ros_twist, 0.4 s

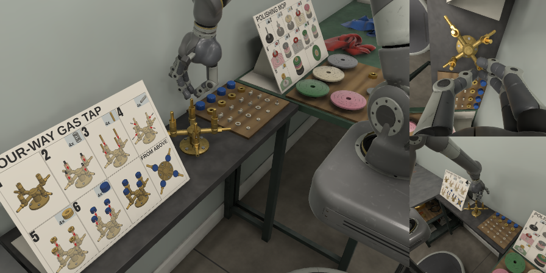R 606 -47 185, 18 3 -98, 97 16 18, 0, tips 0 -11 176, 30 6 176, 0 11 178, -30 94 176. Base. Camera 8 666 727, 49 -62 -61, -79 -62 0

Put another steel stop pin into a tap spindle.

twist: {linear: {x: 0.013, y: 0.064, z: -0.003}, angular: {x: 0.17, y: 0.07, z: -0.70}}
gripper: {position: 0.000}
thumb: {thumb_x: 0.000, thumb_y: 0.000, thumb_z: 0.000}
index: {index_x: 0.000, index_y: 0.000, index_z: 0.000}
middle: {middle_x: 0.000, middle_y: 0.000, middle_z: 0.000}
ring: {ring_x: 0.000, ring_y: 0.000, ring_z: 0.000}
cmd_vel: {linear: {x: 0.000, y: 0.000}, angular: {z: 0.000}}
